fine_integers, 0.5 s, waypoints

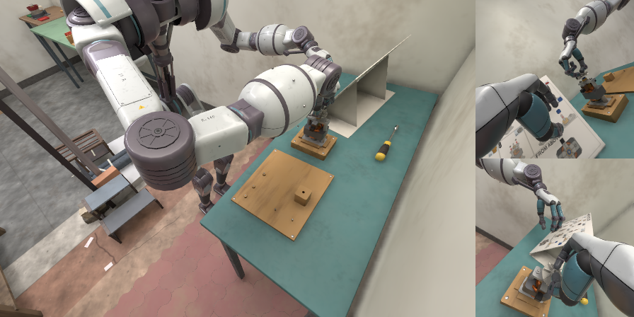R 575 190 979, -1 6 -100, 2 100 6, 1, tips 24 42 132, 27 71 135, 9 56 80. L 497 394 957, 53 -31 -79, -67 41 -61, 40, tips 21 -28 153, 30 -88 154, 6 -89 154. Base. Camera 802 -479 1524, -48 45 -76, 78 62 -12
57503,18958,97854,-264,-31313,-875,136,2376,4157,13237,2698,7099,13540,872,5567,7959,49706,39379,95719,-13258,23504,-8004,4024,2118,-2765,15320,2996,-8794,15444,572,-8863,15441,0,0,0

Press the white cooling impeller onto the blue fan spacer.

57630,18880,97989,-262,-31308,-851,220,2312,4081,13188,2721,7175,13507,874,5599,7988,49834,39422,95748,-13258,23503,-8008,4019,2144,-2767,15326,2993,-8797,15447,568,-8882,15448,2,0,-1
